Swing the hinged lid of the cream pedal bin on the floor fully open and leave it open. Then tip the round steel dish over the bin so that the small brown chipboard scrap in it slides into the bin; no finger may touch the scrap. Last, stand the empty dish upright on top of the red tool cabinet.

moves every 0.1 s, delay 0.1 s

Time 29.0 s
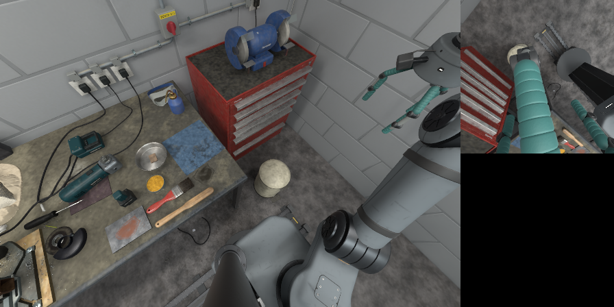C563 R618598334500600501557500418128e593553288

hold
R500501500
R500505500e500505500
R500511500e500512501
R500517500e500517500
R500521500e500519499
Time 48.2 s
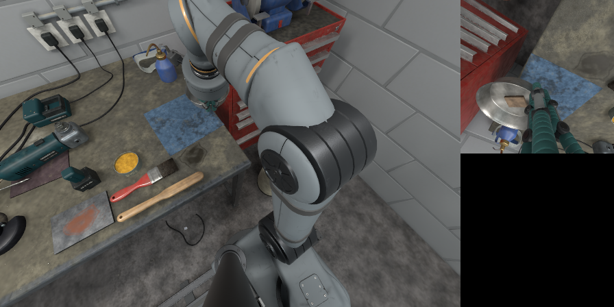C563 R486602345492594533521534408007e522542271

B560494548
B564492552
B566489554
B566486554
B563484553
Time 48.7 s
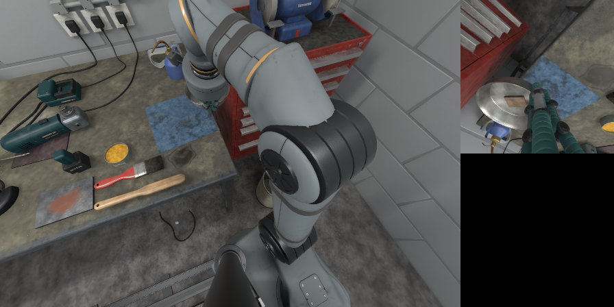C563 R486602345492594533521534408007e521542271

B558483549
B552482545
B544483539
B535485532
B526488523
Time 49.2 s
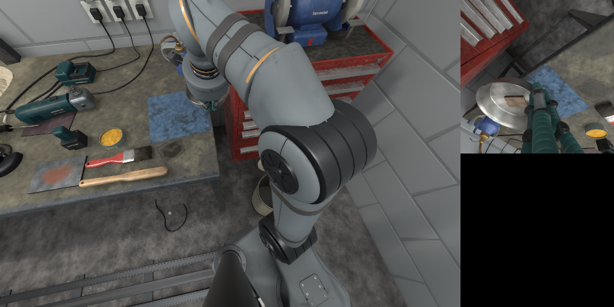C563 R485602345492594533521534408007e521542272

B516492514
B506497506
hold
hold
R500499500501500500500
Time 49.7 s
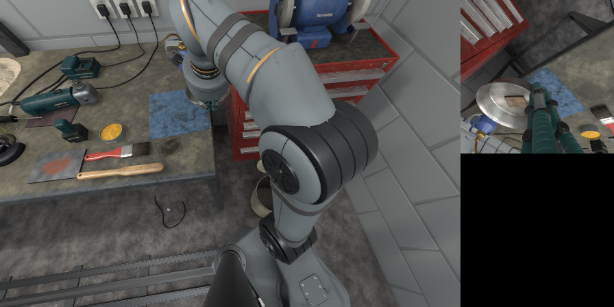C563 R486602345492594533521534408007e523542272

hold
hold
hold
R514499496501505500500
R529499493501510500500
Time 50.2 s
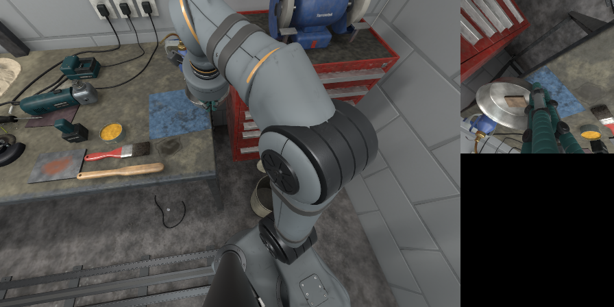C563 R486603345492594533521534408007e523542272

R544500490500514500500
R551501488499516500500
R554503487499518500500
R555505487499519500500
R553507487498519500500
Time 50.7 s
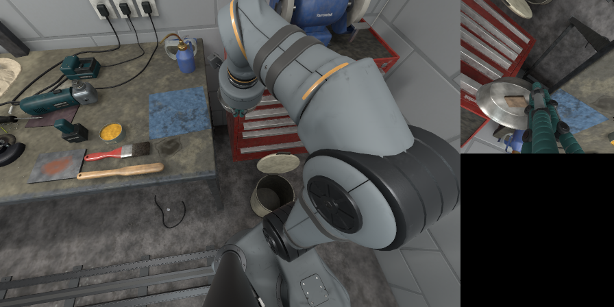C563 R511604339501594533494533406007e533539262

R551509487497519500500
R549512487496519500500
R547515486496519501500
R544519485495518501500
R540522483494518502500
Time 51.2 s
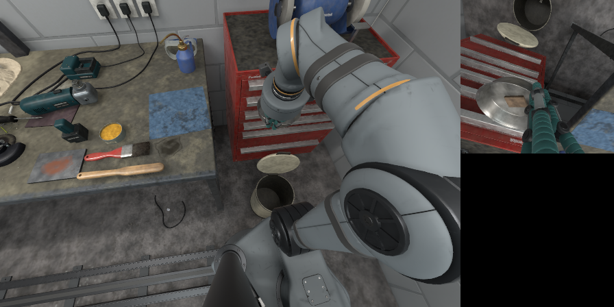C563 R538611332510597524460526412007e541538257

R535527481493517503500
R530533478493516505500
R523538475492515506500
R517542474491514507500
R513544475490514508500
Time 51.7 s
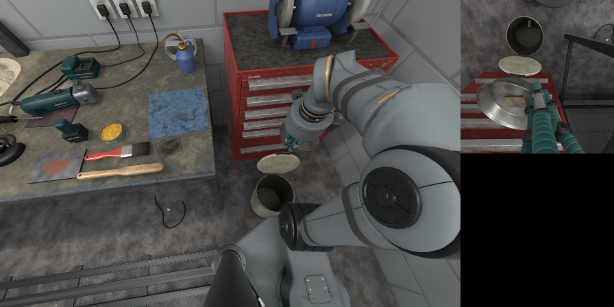C563 R554629321505600507434508426007e547538259

R510545477491513509500
R508545480491512510500
R506545483492512511500
R503546486492512511500
R501546487492512512500
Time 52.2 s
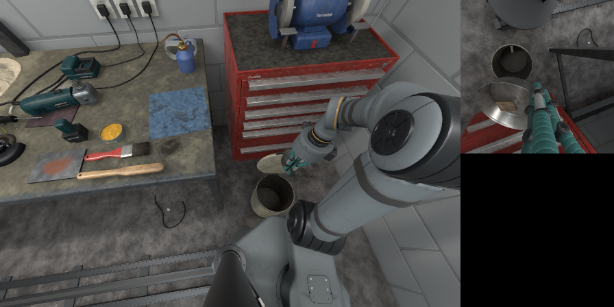C563 R559655310484598490419481444007e557541274

R499547489493511512500
R499547492494511513500
R497544495494510513500
R498541498494510514500
R499535501494510514500
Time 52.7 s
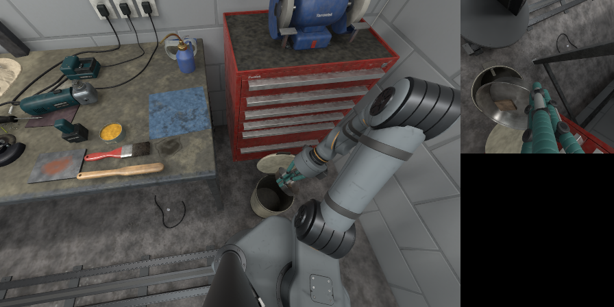C563 R557680305457588482419453465007e578557300

R502528503495510514500
R505522506496510514500
R507519507497510515500
R509516508497510516500
R510514508498509516500
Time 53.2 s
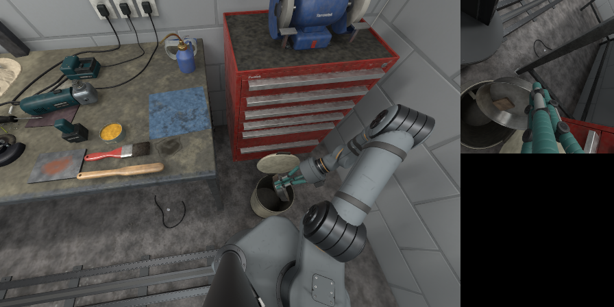C563 R560695307430570485432429485007e602583309

R511512509498509515500
R512511508498510515500
R514510507499510516500
R515509507500510516500
R516509507500510516500
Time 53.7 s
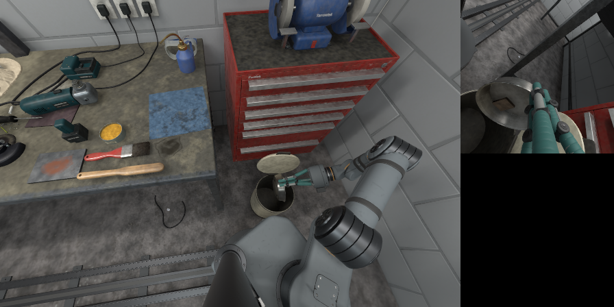C563 R566701311411545496456410497007e619609304

R516509506500510516500
R516508505501510516500
R516508504502509515500
R513507503501507513500
R509504502501506509500
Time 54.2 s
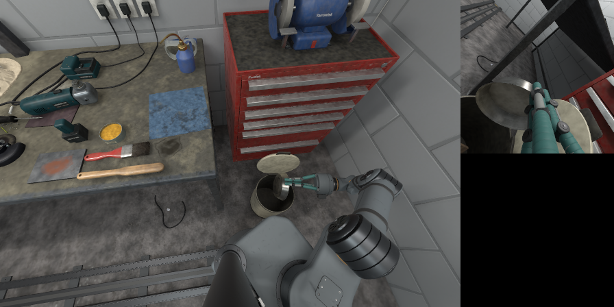C563 R575706314402517511483401501007e627638291

R504501501501504505500
hold
hold
hold
hold
hold
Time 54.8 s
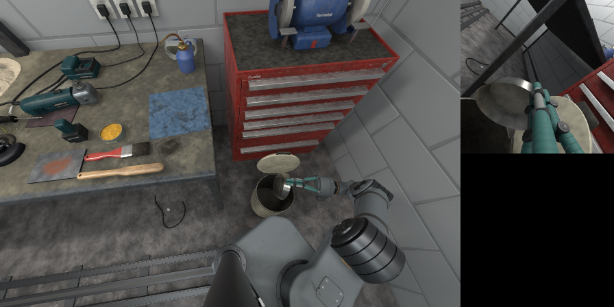C563 R576707314402510516490401501007e626648284

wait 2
R499498500
R499493500e500493501
R500487500e499487500
R500481500e500481501
R500476500e503474503
R500478500e502477502
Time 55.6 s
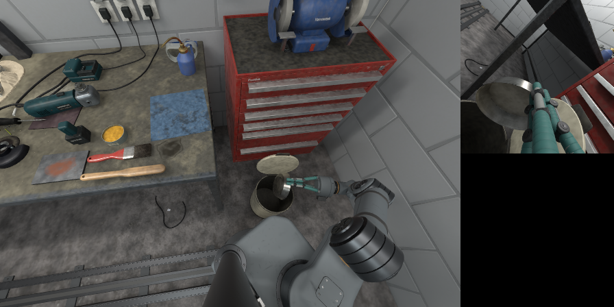C563 R576706314402511516489401501007e626647285

R500482499e500483500
R499484499e499485499
R500483500e500484499
R500482500e500483500
R500483500e499484499
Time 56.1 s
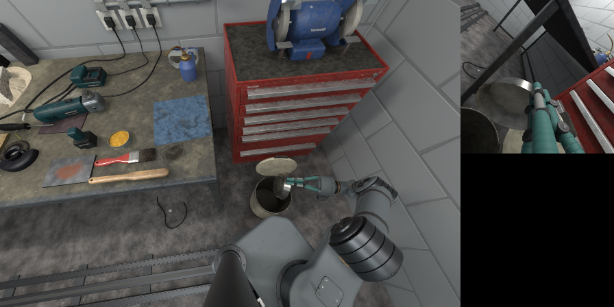C563 R576705314402511516489401501007e627645286

R499483500499500501500e498485499
R500483499e498485498
R500481500e500481500
R500482500e500483500
R500484500e499485499
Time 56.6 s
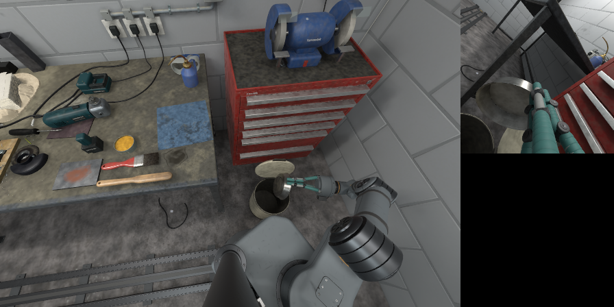C563 R576705314402510516490401502007e627645286

R500484500e499485499
R500484500e499485499
R500483500e500483499
R499483499e500483499
R500483499e500483499
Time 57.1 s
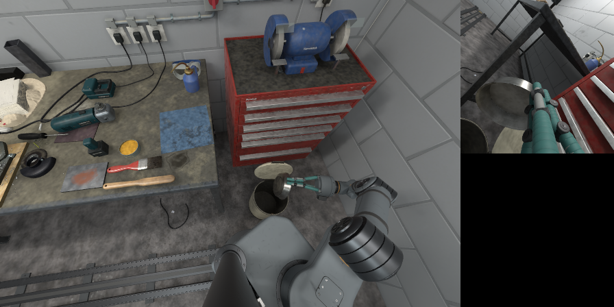C563 R576705314402510516490401502007e627645286

R500484500e498486499
R500488500e496492497
Re496498496
hold
hold
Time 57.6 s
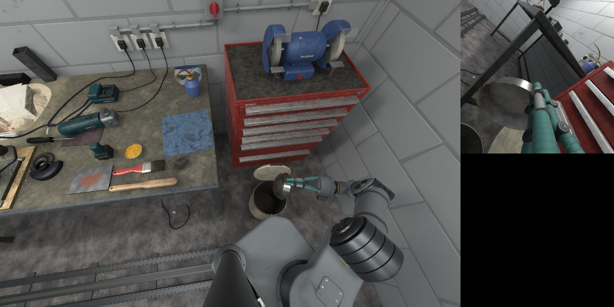C563 R576707314402510515490401502007e626648285

hold
hold
R497496501500497497500
R495492503500493493500
R493487505499490489500
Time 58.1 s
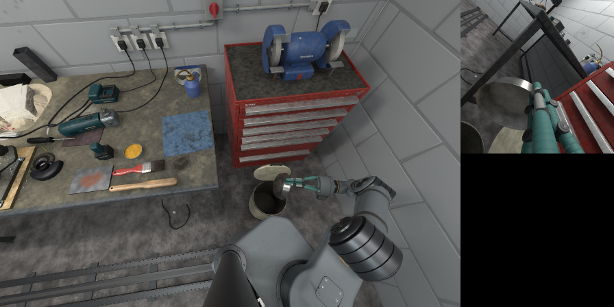C563 R575706315402514513486401502007e626646286

R491485505499488487500
R490483504500488486500
R490482504501487487500
R490481504501487487500
R489481503501487487500
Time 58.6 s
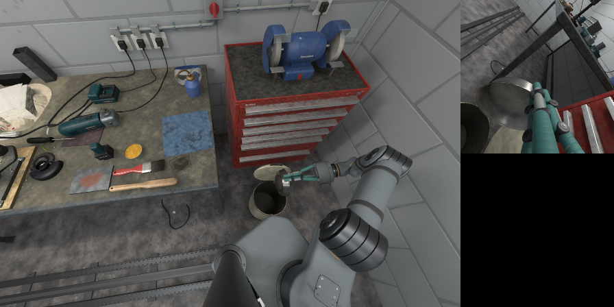C563 R571698317408539492461408496007e622619302

R489480503502488487500
R489478503503488487500
R488476503503487487500
R488474504504487488500
R487472504505487488500
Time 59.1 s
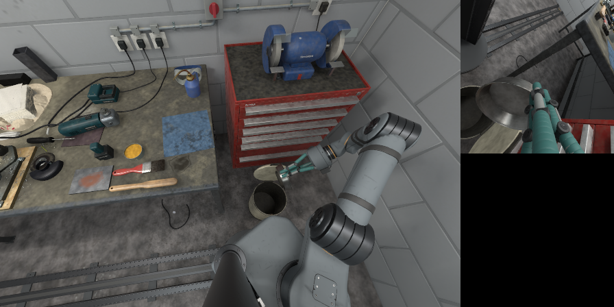C563 R565686319425562476441422481007e605592312

R487469504505487488500
R486466505505487488500
R486463506506487489500
R485460508507487489500
R484458510507487489500
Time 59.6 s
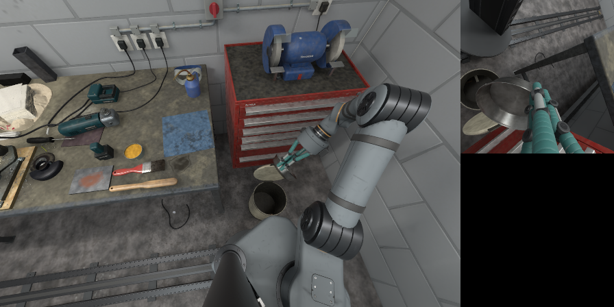C563 R558668322449580469432440457007e583568309

R483459512507487489500
R483460515508487490500
R483462518509487491500
R483465521510487491500
R482467524510488491500
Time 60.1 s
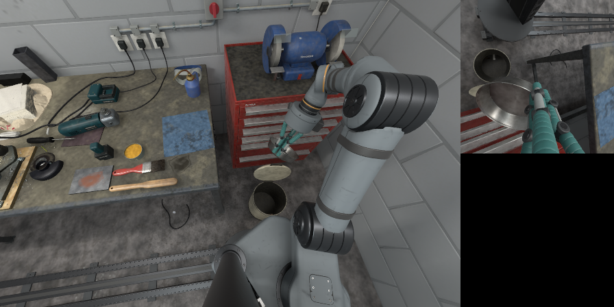C563 R548647330474593473435463433007e562552299

R482469528511488491500
R482472532512488492500
R481474536512488493500
R481477540512488493500
R480479543513487493500
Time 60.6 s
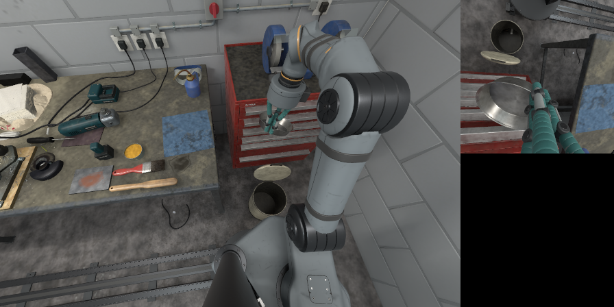C563 R538631347493599490449488415007e549550296

R481482545514487494500
R482483546514487494500
R484486546514487495500
R486489547514487496500
R489494546513486497500
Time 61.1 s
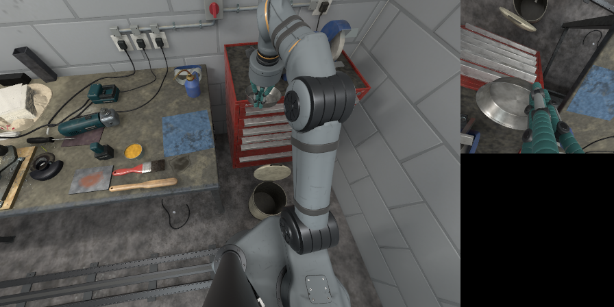C563 R529623370504599512471513405007e538556303

R492500546513485498500
R495508546512484499500
R497514544510485500500
R499516536507489500500
R500514527505494500500
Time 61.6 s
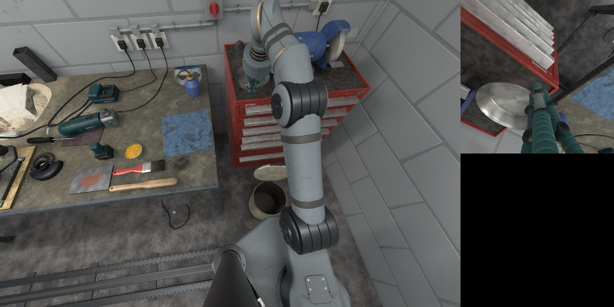C563 R525627393500595531497531405007e536566313

R501508515
R501502505502499500500
hold
hold
hold
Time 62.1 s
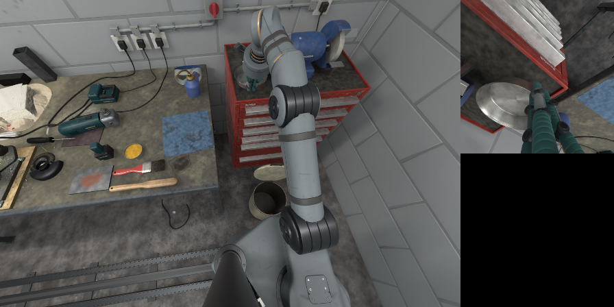C563 R525630399499594534501534406007e536571317

R501498501501500500500
R500503503
R499513508502500500500
R499520510
R500520508
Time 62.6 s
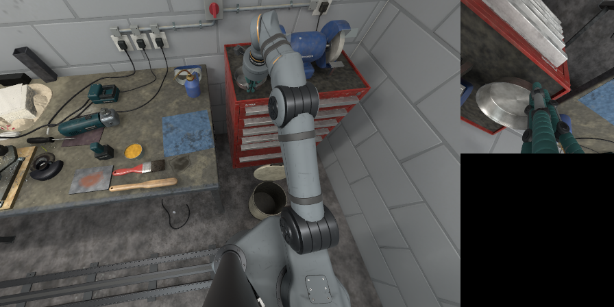C563 R524634401499594535501535406007e536572317

R500515504
R500511501
R499506500
R499502500
hold
